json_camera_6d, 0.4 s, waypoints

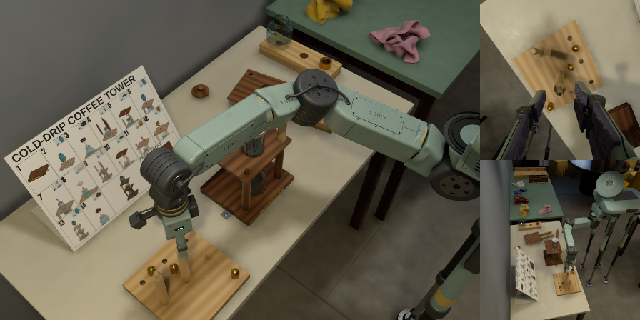R -130 175 1077, 0 62 78, -35 -73 58, 43. Base. Camera 1156, 0 -62 -78
{"arm": {"position": [-0.130, 0.175, 1.077], "rotation": [-0.938, 0.270, -0.217, -0.347, -0.734, 0.584], "gripper": 0.043}, "base": [0.000, 0.000, 0.000]}

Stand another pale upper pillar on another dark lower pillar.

{"arm": {"position": [-0.130, 0.191, 1.096], "rotation": [-0.941, 0.264, -0.213, -0.339, -0.734, 0.589], "gripper": 0.037}, "base": [0.001, 0.000, 0.000]}
